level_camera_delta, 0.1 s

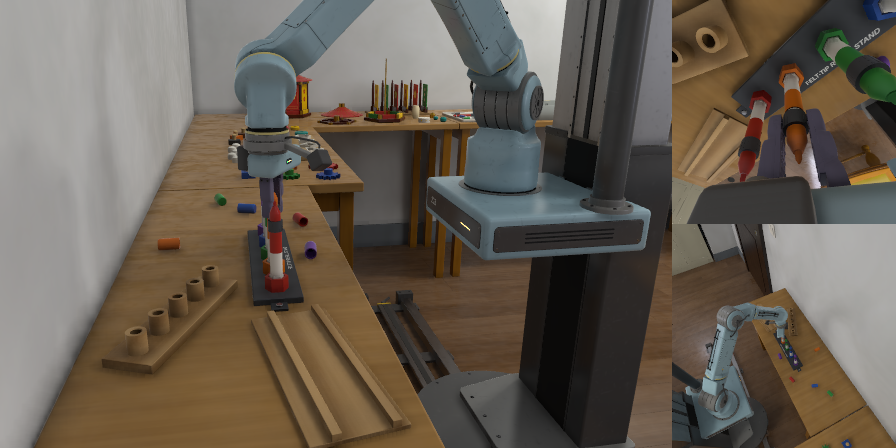R -100 243 838, 0 100 0, 33 0 94, 20. Base. Camera 361, 0 30 95, 100 0 0

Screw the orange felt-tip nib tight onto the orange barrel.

R497502503500556500480
